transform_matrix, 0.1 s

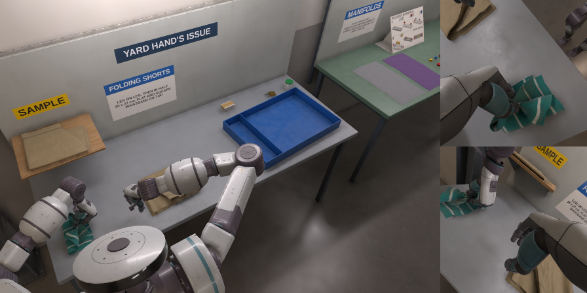R 613 -152 943, 1 0 -100, 97 25 1, 49, tips 21 23 153, 30 93 155, 6 93 155. L 703 121 866, 0 63 -78, 1 78 63, 0, tips 20 -47 154, 31 -63 155, 5 -62 154. Base. Camera -345 8 2328, 57 -38 -73, -53 -85 2
right matrix: -0.254 0.967 0.009 0.613 0.967 0.254 0.001 -0.152 -0.002 0.009 -1.000 0.943; gripper: 0.049; thumb: 0.021 0.023 0.153; index: 0.030 0.093 0.155; middle: 0.006 0.093 0.155
left matrix: -1.000 0.008 0.004 0.703 0.009 0.775 0.632 0.121 0.001 0.632 -0.775 0.866; gripper: 0.000; thumb: 0.020 -0.047 0.154; index: 0.031 -0.063 0.155; middle: 0.005 -0.062 0.154
base: 0.000 0.000 0.000

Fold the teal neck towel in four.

right matrix: -0.254 0.967 0.009 0.613 0.967 0.254 0.001 -0.152 -0.001 0.009 -1.000 0.943; thumb: 0.022 0.023 0.153
left matrix: -1.000 0.006 0.006 0.702 0.008 0.737 0.675 0.116 0.000 0.675 -0.737 0.858; thumb: 0.025 -0.083 0.137; index: 0.028 -0.038 0.143; middle: 0.006 -0.052 0.148
